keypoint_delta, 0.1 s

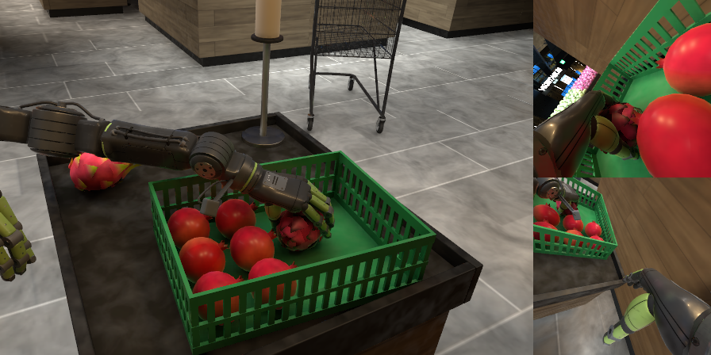R -329 376 434, 0 100 0, 96 0 -29, 96, tips 15 -12 123, 21 106 124, 4 106 125, -13 107 122, -28 104 102. L 90 523 677, 41 90 14, -88 35 30, 78, tips 14 2 125, 20 -92 127, 4 -89 127, -13 -91 122, -28 -92 108. Camera 563, 2 52 86, 100 -4 0

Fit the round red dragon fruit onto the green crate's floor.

R500500500 L499504500513495496486507505t498467501i500509501m500517497r500507500l502500500
